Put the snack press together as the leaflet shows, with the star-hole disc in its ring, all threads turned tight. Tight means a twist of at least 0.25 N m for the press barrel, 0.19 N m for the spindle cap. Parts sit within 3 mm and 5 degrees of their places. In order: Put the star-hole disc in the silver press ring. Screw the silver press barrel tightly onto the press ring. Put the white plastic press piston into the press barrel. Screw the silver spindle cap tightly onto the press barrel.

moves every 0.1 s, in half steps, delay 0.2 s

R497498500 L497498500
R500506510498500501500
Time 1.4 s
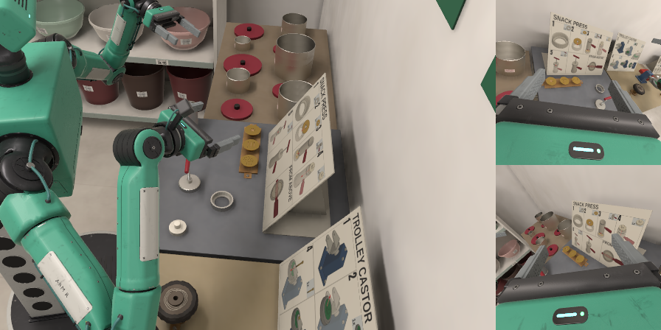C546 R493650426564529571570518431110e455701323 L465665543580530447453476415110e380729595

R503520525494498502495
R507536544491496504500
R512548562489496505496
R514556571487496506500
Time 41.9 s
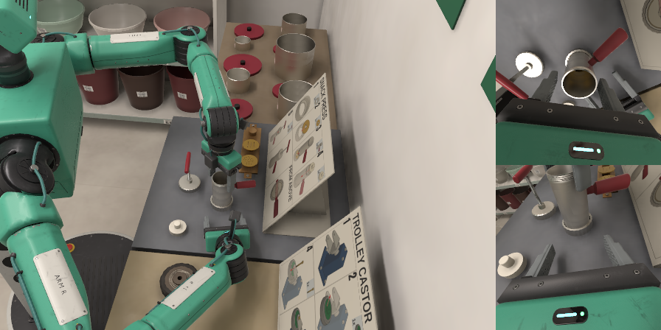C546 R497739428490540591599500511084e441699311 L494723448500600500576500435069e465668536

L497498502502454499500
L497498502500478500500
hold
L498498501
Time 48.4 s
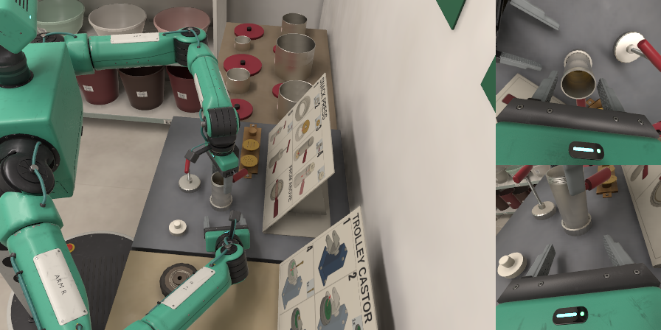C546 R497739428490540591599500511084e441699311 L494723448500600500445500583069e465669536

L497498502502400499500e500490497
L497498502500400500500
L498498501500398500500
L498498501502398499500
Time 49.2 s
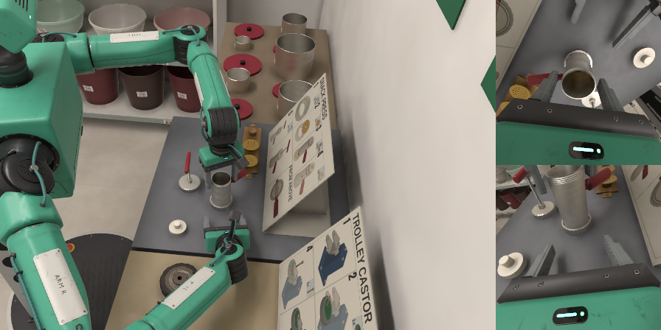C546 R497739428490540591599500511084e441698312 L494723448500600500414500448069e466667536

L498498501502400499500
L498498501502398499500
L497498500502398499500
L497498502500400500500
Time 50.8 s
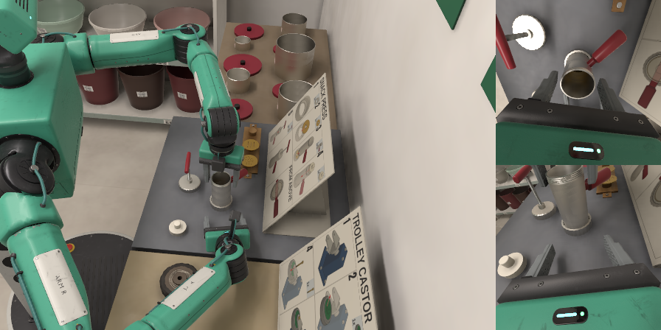C546 R497739428490540591599500511084e441699311 L494723448500600500598500480069e465666537

L500498503500500500460
L498498501500500500490
L497498502502500499490
L497498502500500500490
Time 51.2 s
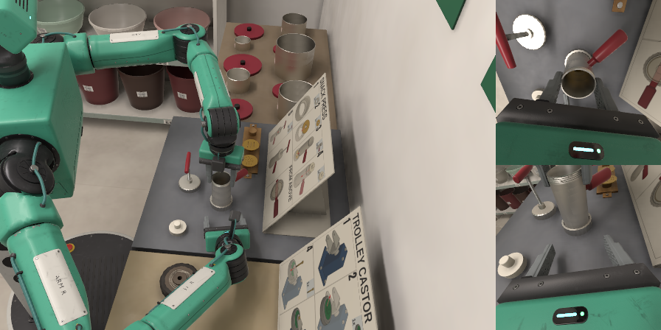C546 R497739428490540591599500511084e441699311 L494723448500600500598500481053e465666536

L498498501500500500500
hold
hold
hold
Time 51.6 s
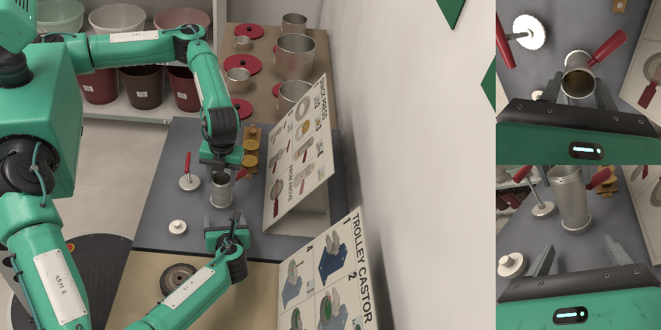C546 R497739428490540591599500511084e441699311 L494723448500600500598500481053e465666536

hold
L497502502499516498500
L497506502499536498500
L497508502500564500500
L498508501500590500500
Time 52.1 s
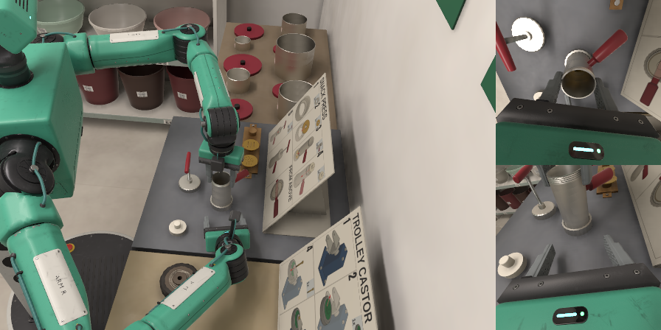C546 R497739428490540591599500511084e441699311 L494723448500600500596500472053e465666536

L497508502500602500500
L498508501498602501500
L498508501498602501500
L498508501498604501500
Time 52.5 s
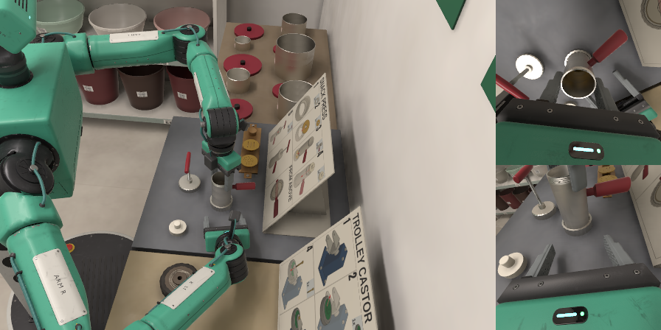C546 R497739428490540591599500511084e441699312 L494723448500600500558500419053e465667536

L498508501498604501500
L498508501498604501500
L498508501498604501500
L497508502498604501500
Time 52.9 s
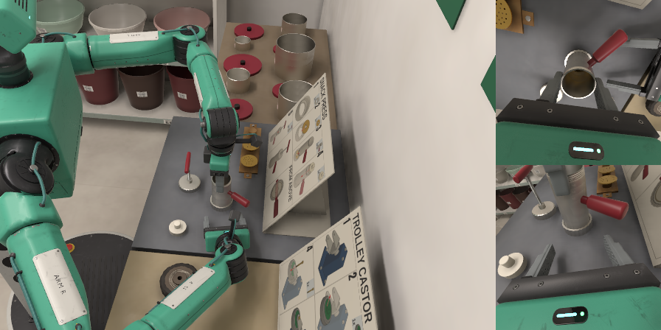C546 R497739428490540591599500511084e441699312 L494723448501600501485501401053e466667536

L497506502498604501500
L498506501498604504500
L497506500498604504500
L496508501498604501500
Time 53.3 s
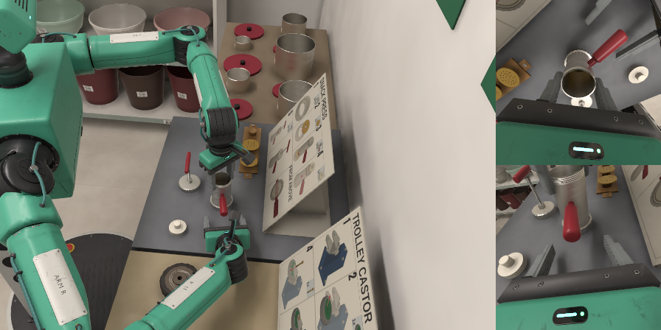C546 R497739428490540591599500511084e441699312 L494723448501600500419501441053e465668536

L496508501498604501500
L496506501500602503500
L496506501500604503500
L496506501500604503500
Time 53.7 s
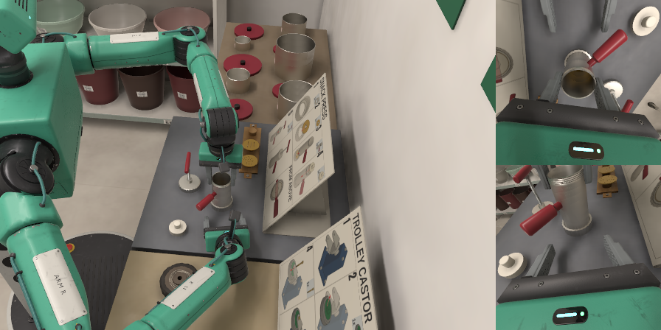C546 R497739428490540591599500511084e441699311 L494723448501600500401501515053e465668536

L497506502500604503500
L497506502501604504500
L497506502502604503500
L494506502501604502500
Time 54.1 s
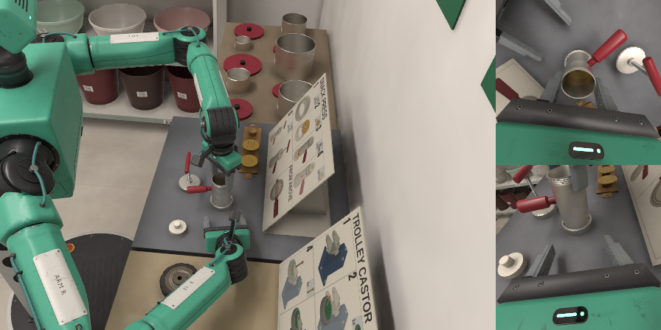C546 R497739428490540591599500511084e441699311 L494723448501600499448501586053e465669537

L494506502501604502500
L497506502501600502500
L497506502501576502500
L497506502500548500500
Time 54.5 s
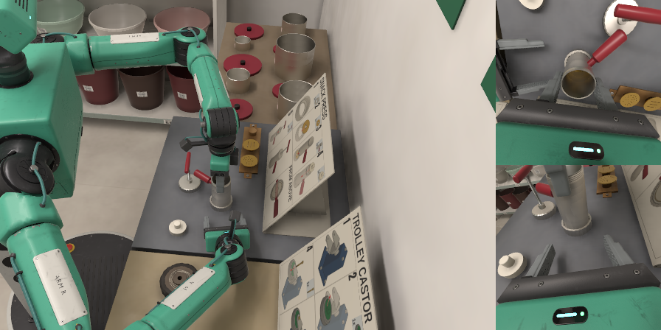C546 R497739428490540591599500511084e441699311 L494723448501600500513500599053e465669537

L497506502500524500500
L497506502500508500500
hold
hold
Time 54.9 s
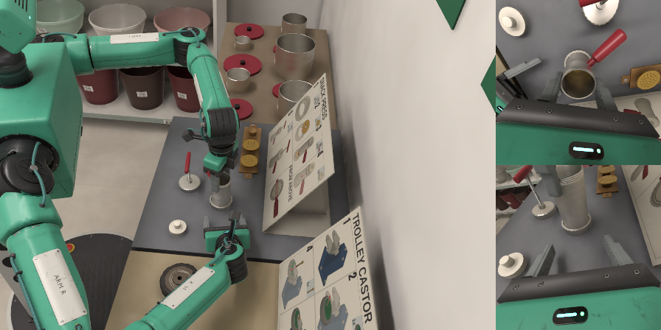C546 R497739428490540591599500511084e441699311 L494723448500600500543500590053e465669536

R496500518
R492500537500498500497
R489502557
R487502568
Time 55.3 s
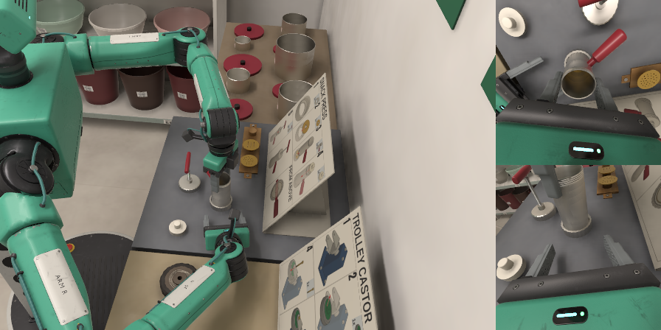C546 R496739430490540591599500511084e442699312 L494723448500600500544500590053e465669536

R487504568e536514536
R490506559
R493504539
R495502521
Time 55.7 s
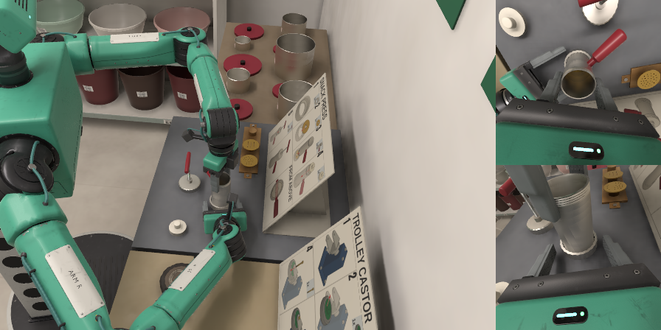C546 R495740444489540591599500512081e449703319 L494724448500600500544500590053e465669536

R499498508
hold
R498498501
R498500501499500498460
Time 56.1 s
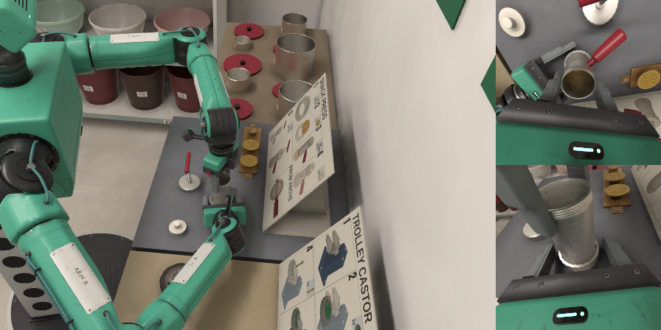C546 R494741448489540591599500512081e451704322 L494724448500600500544500590053e466669536

R498500501499500498460
R498498501500500500460
R498498501500500500490
R498498501500500500490
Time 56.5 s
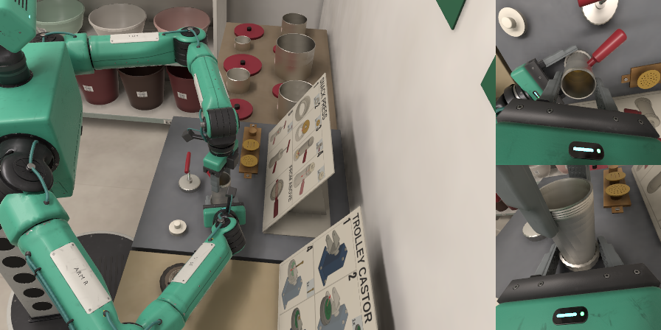C546 R494741448489541591599500512064e452704322 L494723448500600500544500590053e465669536

R498498501500500500490
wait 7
R500498503
hold
hold
L498506501500512500500
L498506501500524500500
R498498501500500500500 L497506502500530500500
R498498501 L497506502500530500500
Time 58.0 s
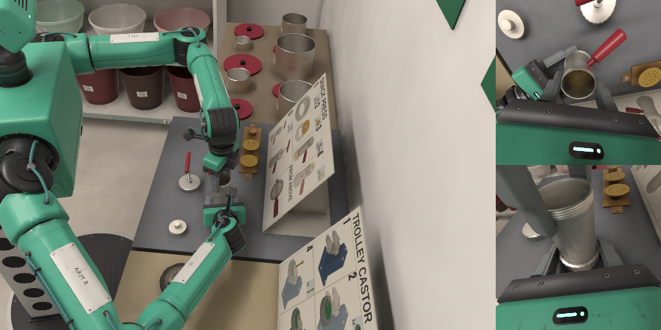C546 R494741448490541591599500511064e452704322 L494724448500600500548500587053e466669536

L497506502500520500500
hold
hold
L498498501500500500500
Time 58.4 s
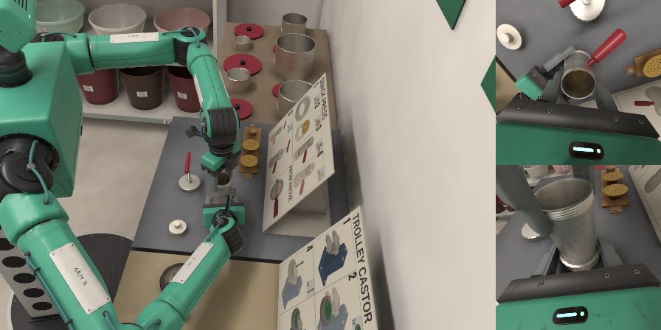C546 R494741448492541591600500509064e451704321 L494724448500600500560500580053e465669536

hold
hold
hold
R498498501500498500510 L497498502500502500519
R498498501500498500509
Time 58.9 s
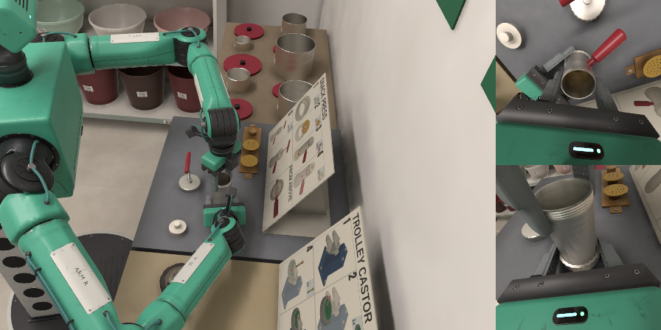C546 R495741448491541591599500510064e451704322 L494724448500600500559500580053e466669536

hold
hold
R496498501
R495492503 L498486501500504500500
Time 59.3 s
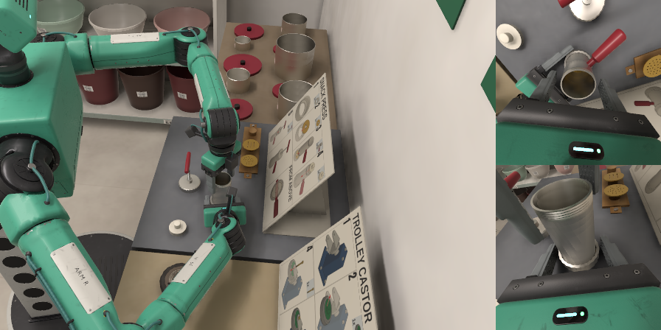C546 R495741448490540591599500511073e452704322 L494724448500600500560500580072e466669536

R496482505500500500497 L496470501500506500496
R497478507 L485450493500498500500
R497478507 L476438483500488500493
R496484505 L460436467500478500500
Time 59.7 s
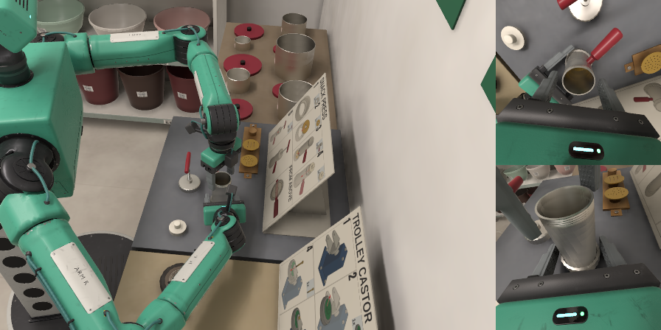C546 R494739449490540591599500511070e452703322 L494719448500600500562500579068e466667536

R497494502500500500460 L447444457500470500494
R498498501500500500460 L442464453500466500500
R498498501500500500490 L444486456500466500493
R498498501500500500490 L451516462500466500500
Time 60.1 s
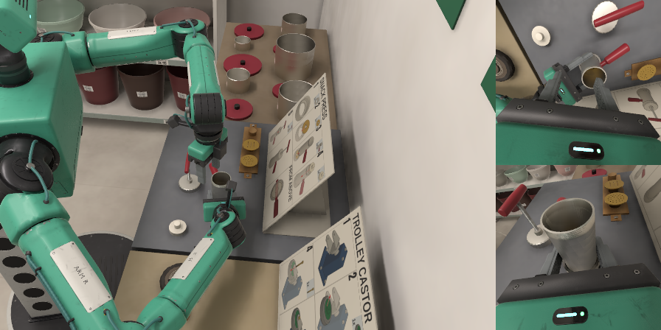C546 R494736449490540591599500511053e452702322 L485707440500600500546500589056e466660532

R498498501500500500490 L454544464500466500493
L457566467500466500500
L461574469500466500495
L462574471500468500500
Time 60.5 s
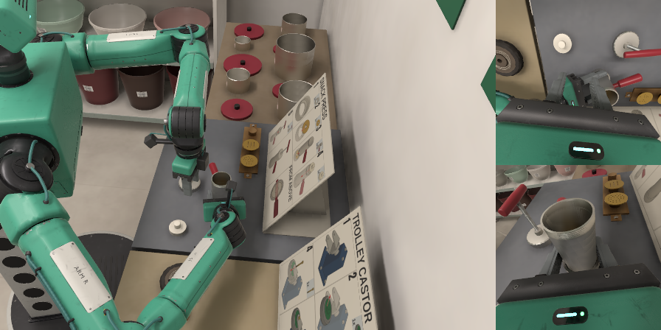C546 R494736449490540591599500511053e453702322 L474713431500600500522500598042e467660524

L463570472500470500497
L470556479500476500500
L481536487499484498500
L488518494499492498500
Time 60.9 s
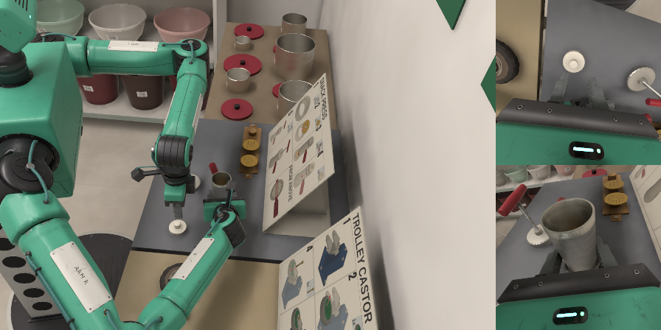C546 R494736449490540591599500511053e453702322 L466729424500600501498499600034e468668517

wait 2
L498498501
hold
L500506500
L502516499498500501500
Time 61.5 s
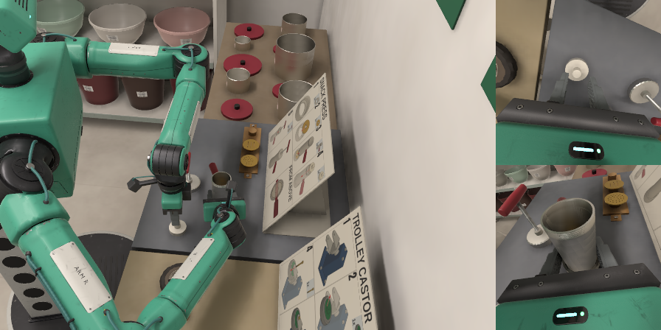C546 R494736449490540591599500511053e453702322 L465733423500600500493500600034e468671515

L499524498
L500528500
L498522501
L498512501
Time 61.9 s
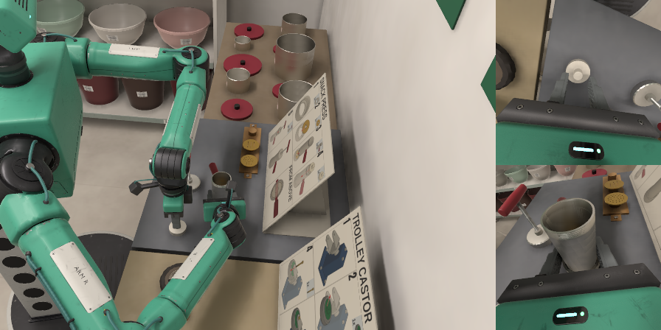C546 R494736449490540591599500511053e453702322 L465736423500600500493500600034e468673515

hold
L497500502
L497500502500500500466
hold
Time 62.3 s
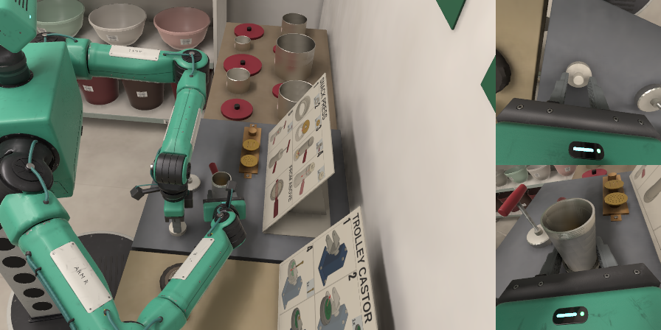C546 R494736449490540591599500511053e453702322 L465740423500600500493500600034e467675515

hold
hold
hold
hold
L497476502
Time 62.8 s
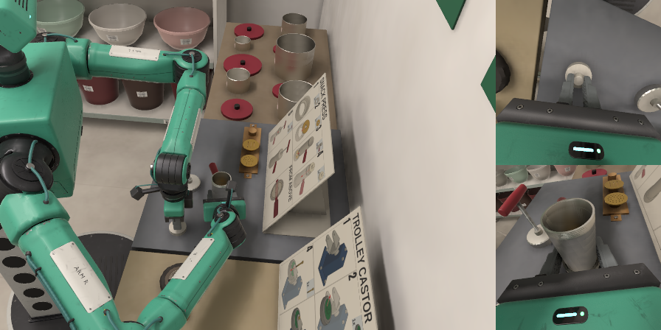C546 R494736449490540591599500511053e453702322 L465740423500600500493500600015e468675515

L493454505500498500500
L477436516500488500500
L465424530502476499500
L472420547502470499500
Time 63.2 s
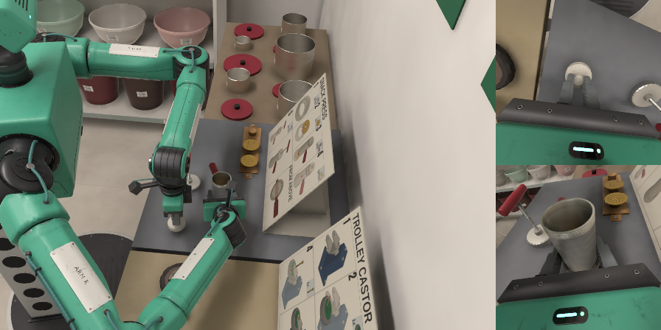C546 R494736449490540591599500511053e453702322 L464734423500600500491500600015e468673515

L493424556500466500500
L527434562500466500500
L552446563501468502500
L567456560501470502500
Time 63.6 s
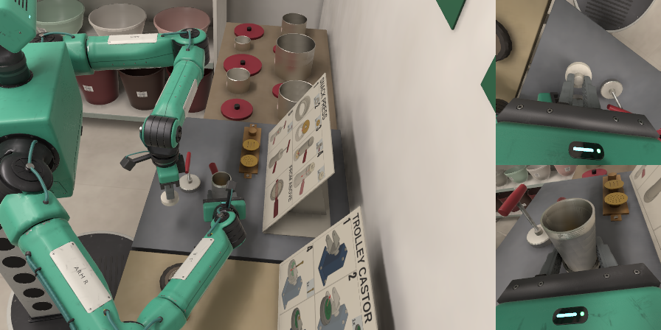C546 R494736449490540591599500511053e453702322 L461717433500600499468501595015e467664524

L575464557500470500500
L582476552500468500500
L586488545500468500500
L587500536502470499500
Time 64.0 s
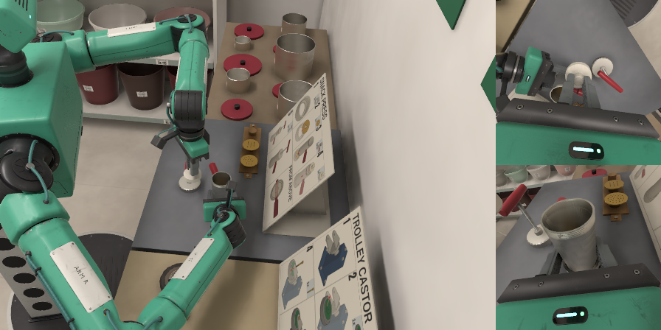C546 R494736449490540591599500511053e452702322 L477708446499600500447500585015e465659537

L583510527500472497500
L563512516500480497500
L543510511500486497500
L519504506
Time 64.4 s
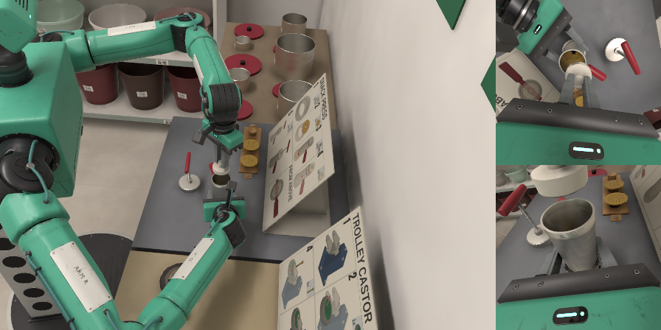C546 R494736449490540591599500511053e452702322 L496709453499600500430500571015e464659540

L504500502500498500500
hold
hold
L487500492
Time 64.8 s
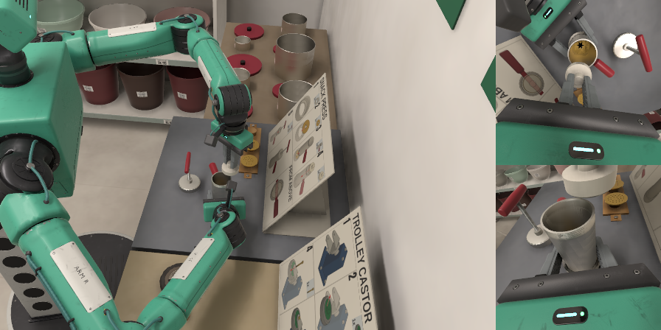C546 R494736449490540591599500511053e452702322 L500710453500600500427500568015e464660539

L476502480
L471504474
L473506475
L481512487
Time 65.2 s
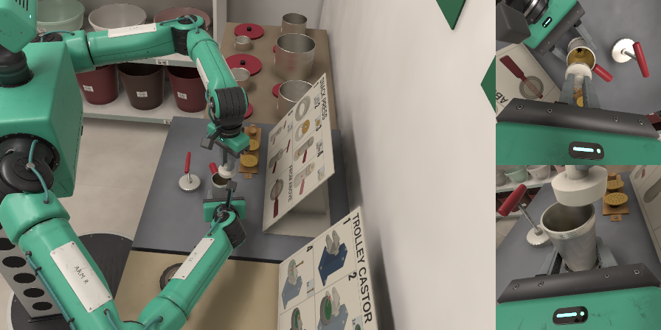C546 R494736449490540591599500511053e452702322 L497711451500600500427500568015e465660538

L490516497
L496524501
L498532501
L498540501
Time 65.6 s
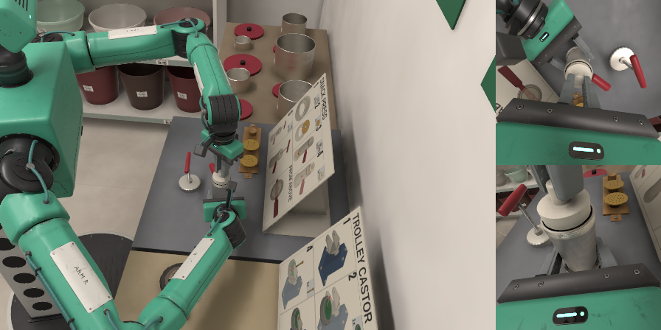C546 R494736449490540591599500511053e452702322 L494714448500600500427500568015e465661536

L497540500
L496532501
L497520502
L498508501
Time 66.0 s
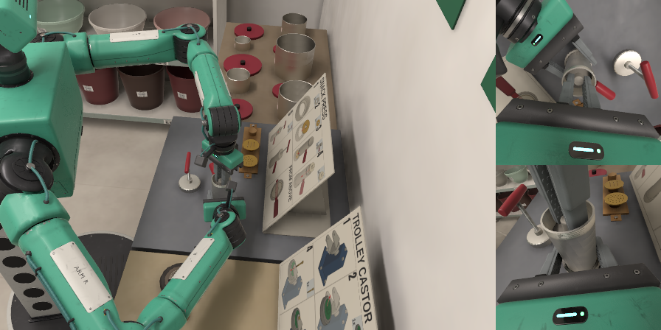C546 R494736449490540591599500511053e452702322 L494723448499600500427499568015e466666536

hold
hold
L497498502499500498510
L497498502499500498507
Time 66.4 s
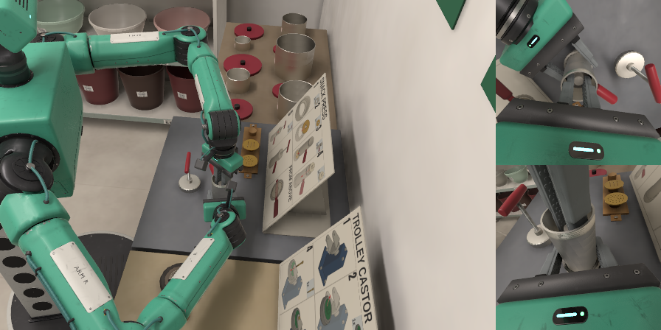C546 R494736449490540591599500511053e452702322 L494725448499600500427499568015e466668536

L498494501
L498478501
L498458501
L495440503
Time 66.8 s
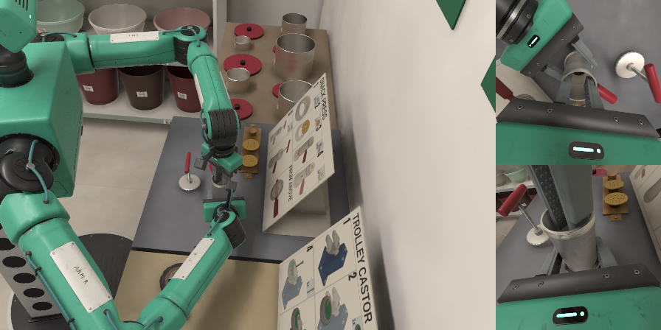C546 R494736449490540591599500511053e452702322 L494724448500600500427500568022e466667536

L492434506501498502500
L482450513500488500503
L470476519500476500505
L461492525500468500500
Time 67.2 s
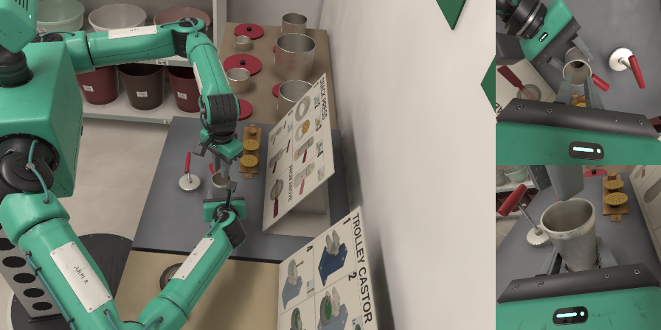C546 R494736449490540591599500511053e452702322 L493712448500600500426500567022e465661536

L458502527500464500500
L456506529500464500500
L455506530500464500505
L455506530500466500500
